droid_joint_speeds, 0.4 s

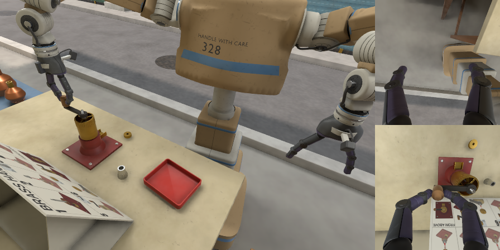R joints 126 53 -134 83 -76 23 37, 406 -473 987, 1 3 -100, 20 98 3, 19, tips 0 -17 146, 0 18 146. L joints -50 136 43 122 -62 14 -110, 338 329 956, 0 0 -100, 0 -100 0, 126, tips 0 75 146, 0 -74 147. Torso joints 509. Base. Camera 842 93 1368, -76 -23 -61, -33 94 6

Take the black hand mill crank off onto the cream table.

[0.12, -0.06, 0.02, -0.02, -0.15, 0.04, -0.02, 0.97, 0.000, 0.000, 0.000, 0.000, -0.005, -0.005, 0.00, 0.00, 0.00, 0.00, 0.00, 0.00, 0.00, 0.00, 0.000, 0.000, 0.000, 0.000, 0.000, 0.000, 0.000, 0.000, 0.000, 0.000]
